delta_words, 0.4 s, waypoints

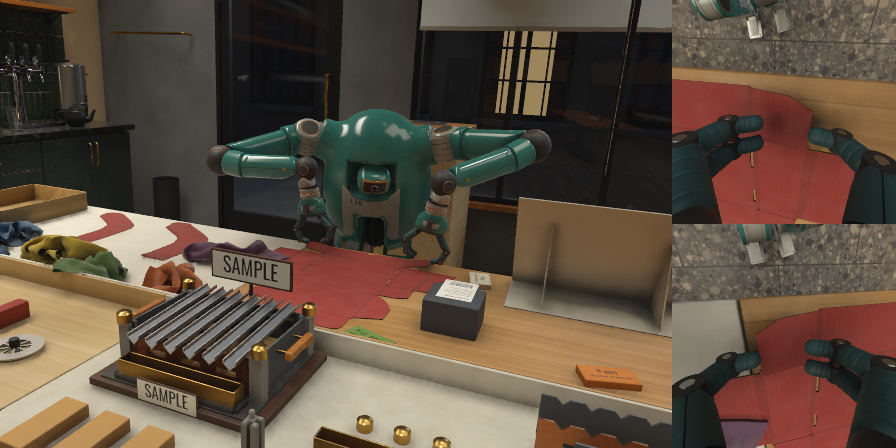R -41 509 1620, 16 99 -6, 91 -17 -38, 43, tips 0 -32 131, 12 28 130, -12 28 130. L 267 507 1492, -16 98 7, 91 18 -38, 44, tips 0 33 131, 12 -28 131, -12 -28 131. Base. Camera 530, 1 26 96, 100 -4 0

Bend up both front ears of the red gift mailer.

R right 20 up 34 near 7 tipnear 1 ccw 1 tipright 3 close 18t500518490i500500500m500500500 L left 21 up 32 away 16 tipaway 1 tipleft 2 close 19t500481491i500500500m500500500 B500500500
